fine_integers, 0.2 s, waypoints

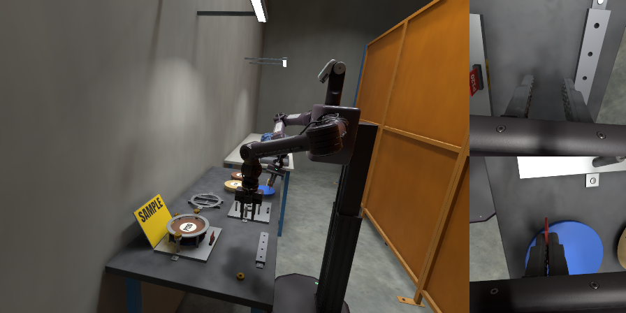R 308 -126 102, 20 8 -98, 98 1 21, 2. L 379 371 133, 0 0 -100, -100 0 0, 34. Base. Camera 276 1264 624, 19 -95 -25, -98 -21 7
30806,-12558,10197,21213,21695,3036,196,37866,37118,13280,22221,-22159,25,3377,0,0,0

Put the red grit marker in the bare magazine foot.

30421,-7223,10208,21140,21606,3460,8,37858,37150,13250,22214,-22151,42,3377,-2,-1,-2
